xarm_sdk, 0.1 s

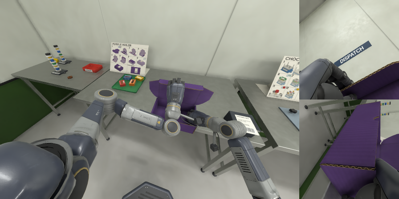R 548 -126 820, 68 -7 -73, 11 99 0, 5, tips 15 39 123, 20 58 124, 4 60 125, -13 62 121, -27 63 109. L 571 0 1042, 98 -3 -22, -22 -9 -97, 0, tips 15 -40 124, 22 -52 125, 5 -53 126, -12 -55 122, -27 -58 109. Base. Head 17 43. Camera 108 25 1337, 70 22 -68, 29 -96 0
right.set_servo_cartesian([547.5, -126.1, 820.2, 179.6, 42.8, 173.6])
right.set_gripper_position(46)
right.move_thumb(14.7, 39.1, 122.6)
right.move_index(20.3, 58.3, 124.4)
right.move_middle(3.9, 60.3, 124.8)
right.move_ring(-12.8, 61.7, 121.4)
right.move_little(-27.0, 63.3, 108.8)
left.set_servo_cartesian([570.7, -0.2, 1042.2, -102.5, -5.4, -90.3])
left.set_gripper_position(0)
left.move_thumb(15.4, -39.8, 123.5)
left.move_index(22.1, -51.8, 124.9)
left.move_middle(5.2, -53.4, 126.0)
left.move_ring(-12.0, -55.4, 121.9)
left.move_little(-27.1, -58.2, 108.7)
base.move(0.0, 0.0, 0.0)
head.move(17.1, 42.6)

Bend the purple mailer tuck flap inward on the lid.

right.set_servo_cartesian([548.6, -126.1, 807.2, 179.8, 44.9, 174.2])
right.set_gripper_position(0)
right.move_thumb(17.7, 52.8, 117.4)
right.move_index(20.1, 52.1, 122.4)
right.move_middle(4.1, 56.1, 123.0)
right.move_ring(-12.6, 60.0, 120.8)
right.move_little(-27.0, 63.3, 108.9)
left.set_servo_cartesian([582.4, -1.0, 1013.4, -100.3, -5.4, -90.0])
left.move_thumb(17.1, -58.6, 115.3)
left.move_index(19.8, -41.4, 119.8)
left.move_middle(5.1, -43.9, 121.5)
left.move_ring(-11.6, -51.3, 120.5)
left.move_little(-27.4, -57.0, 108.5)
base.move(-0.1, 0.0, 0.0)
